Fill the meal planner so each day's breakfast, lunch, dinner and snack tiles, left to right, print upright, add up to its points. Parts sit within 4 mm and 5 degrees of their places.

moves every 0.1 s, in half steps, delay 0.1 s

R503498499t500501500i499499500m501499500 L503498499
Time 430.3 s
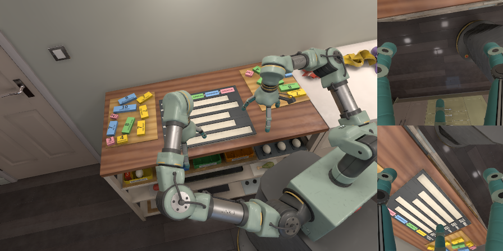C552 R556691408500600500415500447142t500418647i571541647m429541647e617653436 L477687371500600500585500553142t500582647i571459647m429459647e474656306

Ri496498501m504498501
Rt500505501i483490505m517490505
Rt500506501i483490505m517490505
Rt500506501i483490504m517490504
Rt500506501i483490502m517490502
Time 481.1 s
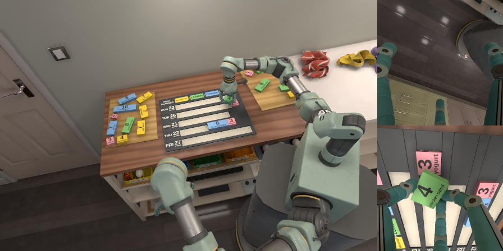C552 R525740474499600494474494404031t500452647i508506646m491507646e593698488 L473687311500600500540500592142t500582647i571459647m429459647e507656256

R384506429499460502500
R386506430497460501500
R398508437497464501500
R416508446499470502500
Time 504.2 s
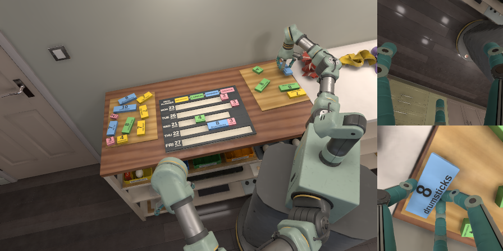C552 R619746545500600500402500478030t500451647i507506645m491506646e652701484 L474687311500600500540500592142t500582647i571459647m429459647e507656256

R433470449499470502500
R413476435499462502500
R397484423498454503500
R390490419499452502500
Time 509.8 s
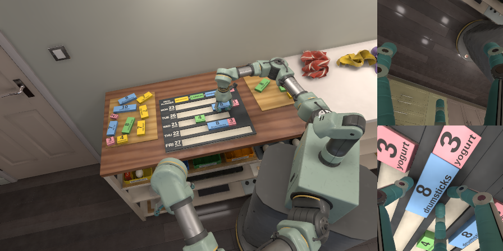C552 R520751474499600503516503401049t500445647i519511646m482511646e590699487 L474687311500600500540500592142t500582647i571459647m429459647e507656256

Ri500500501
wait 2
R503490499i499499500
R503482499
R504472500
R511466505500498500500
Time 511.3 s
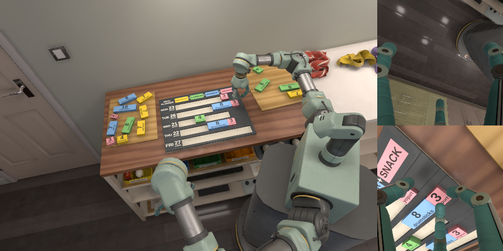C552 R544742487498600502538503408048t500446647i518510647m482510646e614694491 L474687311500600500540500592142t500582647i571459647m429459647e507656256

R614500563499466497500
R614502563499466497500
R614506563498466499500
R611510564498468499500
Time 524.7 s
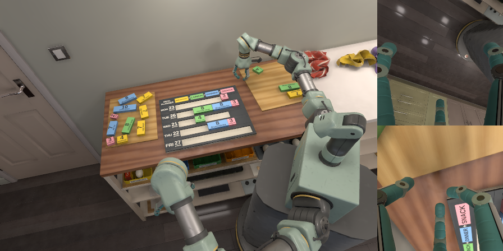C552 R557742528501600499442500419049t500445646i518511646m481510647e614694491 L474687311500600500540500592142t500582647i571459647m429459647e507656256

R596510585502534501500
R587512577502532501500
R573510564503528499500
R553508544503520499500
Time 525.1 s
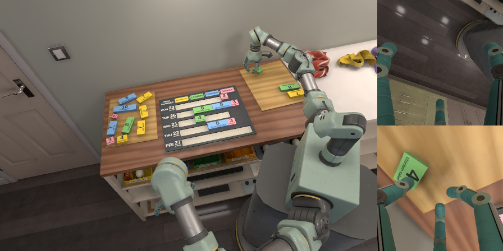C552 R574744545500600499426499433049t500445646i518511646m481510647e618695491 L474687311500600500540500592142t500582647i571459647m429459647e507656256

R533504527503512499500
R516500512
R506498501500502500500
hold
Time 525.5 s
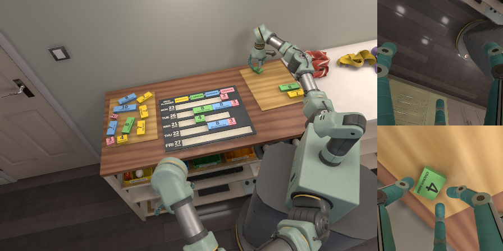C552 R580746550500600500421500439049t500445646i518511646m481510647e618696491 L474687311500600500540500592142t500582647i571459647m429459647e507656256

hold
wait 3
R498494496
hold
hold
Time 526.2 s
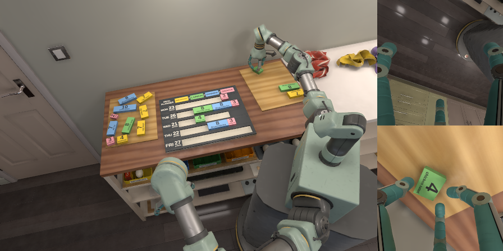C552 R580746550500600500421500439049t500445646i518511646m481510647e617696491 L474687311500600500540500592142t500582647i571459647m429459647e507656256

hold
R504504498500498500500
R506514499500496500500
R506522499
R502522497
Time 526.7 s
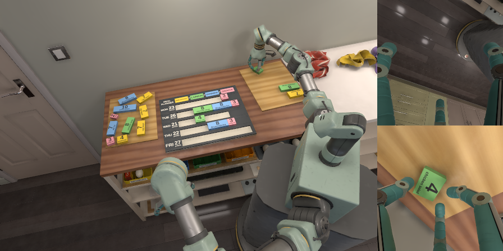C552 R580747550500600500421500438049t500445646i518511646m481510647e617696491 L474687311500600500540500592142t500582647i571459647m429459647e507656256

R500516496
R500510496
hold
R502500497
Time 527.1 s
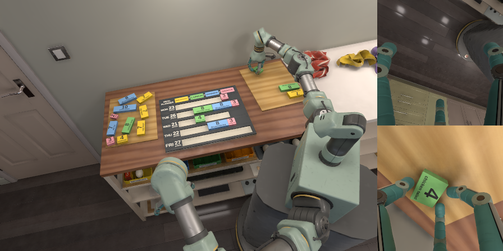C552 R580751550500600500422500438049t500445646i518511646m481510647e618698491 L474687311500600500540500592142t500582647i571459647m429459647e507656256

hold
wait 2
Rt500508500i493496501m508496500
hold
Ri493496500
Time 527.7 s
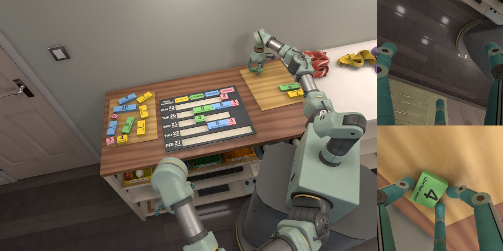C552 R580751550500600499422500438046t500447647i517510647m482510647e618698491 L474687311500600500540500592142t500582647i571459647m429459647e507656256

Rt500504500m505497499
Rt500505500i494496498m507495498
Rt500507500i493494497m508493497
Rt500509499i492493496m509492496
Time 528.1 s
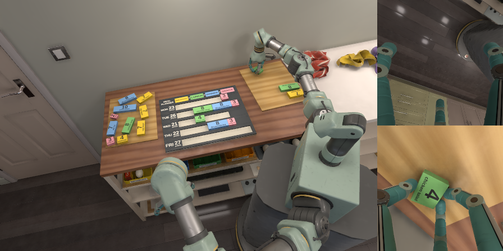C552 R580751550500600500422500438035t500451647i511507647m489508647e618698491 L474687311500600500540500592142t500582647i571459647m429459647e507656256

Rt500511499i493493496m508491495
Rt500513498i495494496m506491494
Rt500515498i496494497m504491495
hold
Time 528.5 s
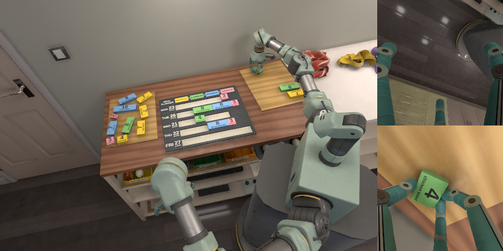C552 R580751550500600500422500438031t500451647i509505646m492506647e618698491 L474687311500600500540500592142t500582647i571459647m429459647e507656256

hold
R499486497
R499476497
R500466496502498501500
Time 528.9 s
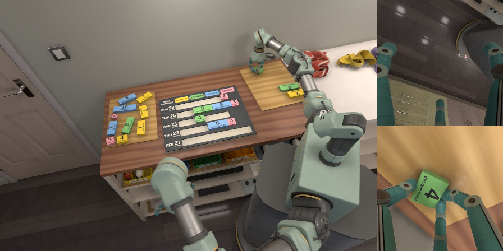C552 R580751550500600500422500438031t500451647i508506646m491506647e618698491 L474687311500600500540500592142t500582647i571459647m429459647e507656256

R498462492500494500500
R491460485500484500500
R479462473500472500500
R469470460500456500500
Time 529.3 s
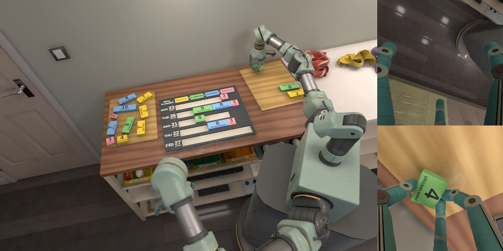C552 R579745549500600500424500434031t500451647i508506646m491506647e618695491 L474687311500600500540500592142t500582647i571459647m429459647e507656256

R459476449500444500500
R452484440499434502500
R448490435497430501500
R447494434497426501500
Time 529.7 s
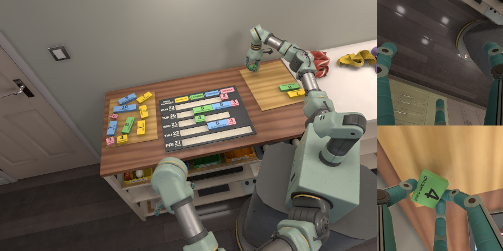C552 R572741541500600500451500413031t500451647i508506646m491506647e620694491 L474687311500600500540500592142t500582647i571459647m429459647e507656256

R445496433497426501500
R447496434497426501500
R447496434497426501500
R447496434497426501500
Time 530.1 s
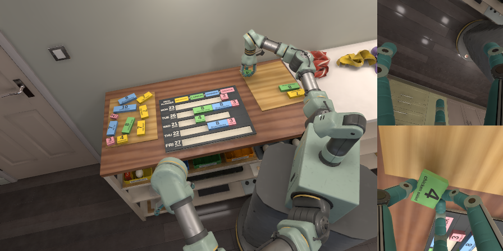C552 R561741529500600498497498400031t500451647i508506646m491506647e619694491 L474687311500600500540500592142t500582647i571459647m429459647e507656256

R447496434499428502500
R447496434500428500500
R447496434498426499500
R445496436498426499500
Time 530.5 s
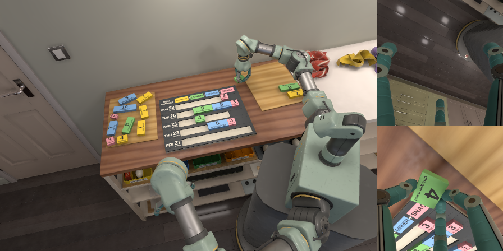C552 R551740517501600498544497410031t500451647i508506646m491506647e615693491 L474687311500600500540500592142t500582647i571459647m429459647e507656256

R445496436498426499500
R447498437498428499500
R447496434498428499500
R447496434498428499500
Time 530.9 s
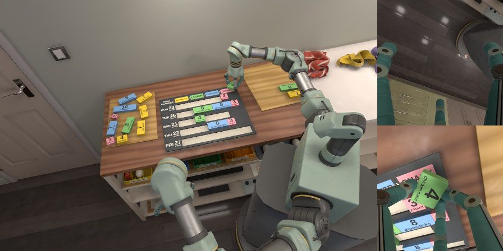C552 R542740506503600498577496437031t500451647i508506646m491506647e607691490 L474687311500600500540500592142t500582647i571459647m429459647e507656256

R447496434499426502500
R448498435499426502500
R448498435500426500500
R447498434499426497500
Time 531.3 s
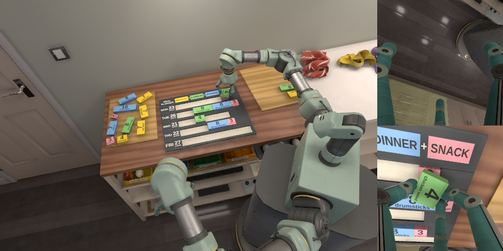C552 R530740493504600499599496486031t500451647i508506646m491506647e598689488 L474687311500600500540500592142t500582647i571459647m429459647e507656256

R445496436501426498500
R447496437500428500500
R448496435500428500500
R448496435500426500500
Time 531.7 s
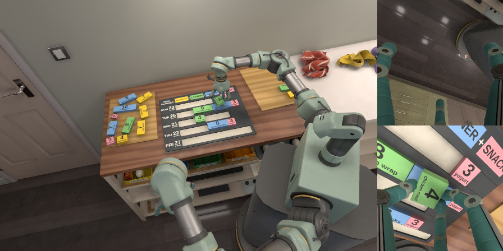C552 R520740481505600502594494534031t500451647i508506646m491506647e587686485 L473687311500600500540500592142t500582647i571459647m429459647e507656256

R447496434500426500500
R447496437500426500500
R447498437500428500500
R448500435500428500500
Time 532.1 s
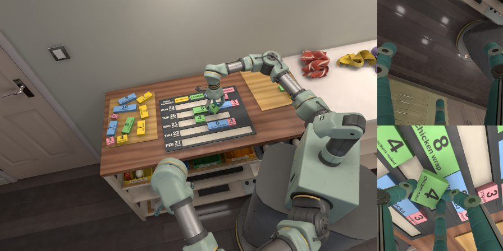C552 R509740469504600505567494574031t500451647i508506646m491506647e576683480 L474687311500600500540500592142t500582647i571459647m429459647e507656256

R448502435502426501500
R450504436502426501500
R451508439502428501500
R455510444502436501500
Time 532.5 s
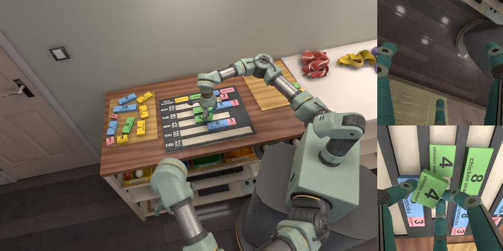C552 R499741457502600507525493597031t500451647i508506646m491506647e565682473 L473687311500600500540500592142t500582647i571459647m429459647e507656256

R463510454502446501500
R473506467500460500500
R485504479500474500500
hold
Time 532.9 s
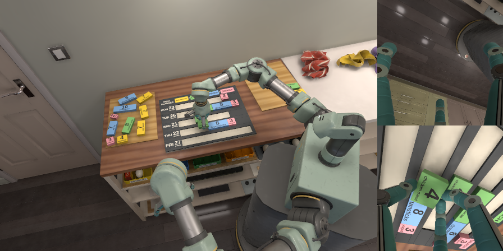C552 R491743448499600508491492599031t500451647i508506646m491506647e558681467 L473687311500600500540500592142t500582647i571459647m429459647e507656256

hold
hold
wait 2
R503498502
R505498503
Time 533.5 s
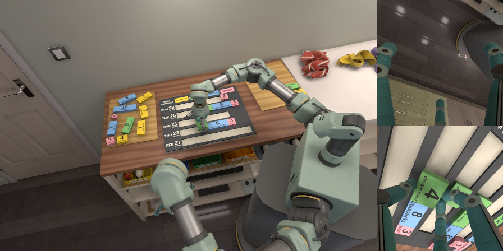C552 R490744446498600508483492598031t500451647i508506646m491506647e557682466 L473687311500600500540500592142t500582647i571459647m429459647e507656256

hold
hold
hold
R503506502494506501500
R505514503490510501500
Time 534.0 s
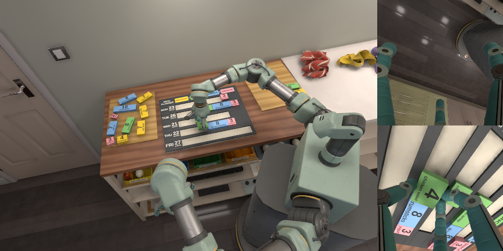C552 R490744446498600508483492598031t500451647i508506646m491506647e557682467 L473687311500600500540500592142t500582647i571459647m429459647e507656256

R507520504490510501500
R505520503
R503518499
R503514499
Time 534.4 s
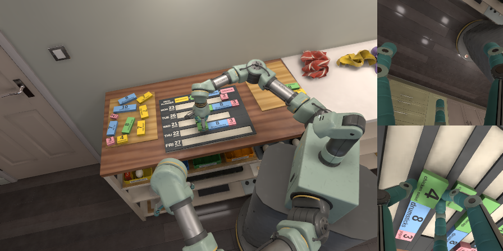C552 R490747447498600503488497599031t500451647i508506646m491506647e558685468 L473687311500600500540500592142t500582647i571459647m429459647e507656256

R502506497
R503502495
R504502498496500500500
R503502502493500500500
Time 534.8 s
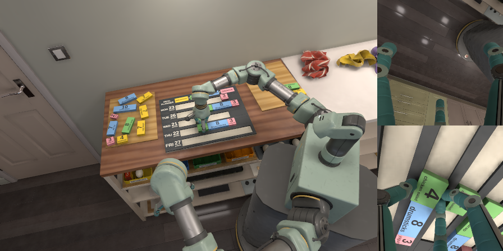C552 R490750446498600503488497599031t500451647i508506646m491506647e558686469 L473687311500600500540500592142t500582647i571459647m429459647e507656256

R502504504491500499500
hold
R503502502
hold
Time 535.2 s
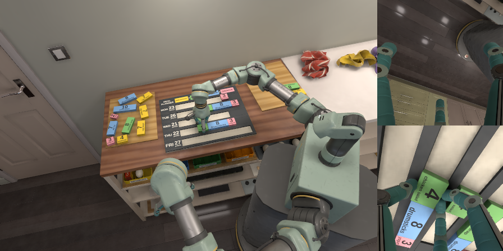C552 R490751447499600499488501599031t500452647i508506646m491507647e558688469 L473687311500600500540500592142t500582647i571459647m429459647e507656256

hold
Rt500502499i502500500m499499500
Rt500503499i504500500m498498500
Rt500492499i507503499m492503499
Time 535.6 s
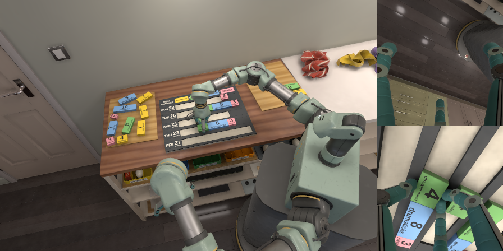C552 R491751447499600499488501599032t500451647i509506647m491507647e559688469 L473687311500600500540500592142t500582647i571459647m429459647e507656256

Rt500489500i507503499
Rt500486500i507504499m492503499
Rt500497501i505504501m493504501
Rt500504500i502502501m498502501
